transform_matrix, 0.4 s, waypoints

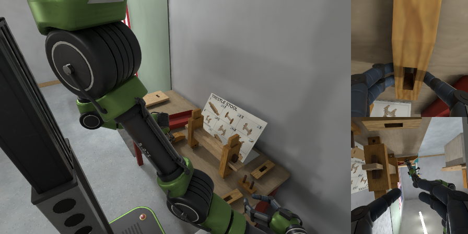R 438 -416 210, -3 96 -29, -100 -2 2, 27, tips 0 -22 145, 12 22 147, -12 22 147. L 448 193 53, 33 -2 -94, 0 100 -2, 38, tips 0 27 144, 12 -28 146, -12 -28 146. Base. Camera 26 -574 833, 43 70 -57, 84 -54 -2
right matrix: -0.012 -1.000 -0.027 0.438 -0.286 -0.022 0.958 -0.416 -0.958 0.019 -0.285 0.210; gripper: 0.027; thumb: 0.000 -0.022 0.145; index: 0.012 0.022 0.147; middle: -0.012 0.022 0.147
left matrix: -0.944 -0.003 0.331 0.448 -0.010 1.000 -0.019 0.193 -0.331 -0.021 -0.944 0.053; gripper: 0.038; thumb: 0.000 0.027 0.144; index: 0.012 -0.028 0.146; middle: -0.012 -0.028 0.146
base: 0.000 0.000 0.000

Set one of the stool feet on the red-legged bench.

right matrix: -0.011 -1.000 -0.027 0.437 -0.286 -0.022 0.958 -0.416 -0.958 0.018 -0.286 0.210; index: 0.012 0.022 0.146
left matrix: -0.944 0.000 0.330 0.448 -0.007 1.000 -0.018 0.192 -0.330 -0.019 -0.944 0.048; gripper: 0.023; thumb: 0.000 0.001 0.134; index: 0.012 -0.005 0.139; middle: -0.012 -0.004 0.138
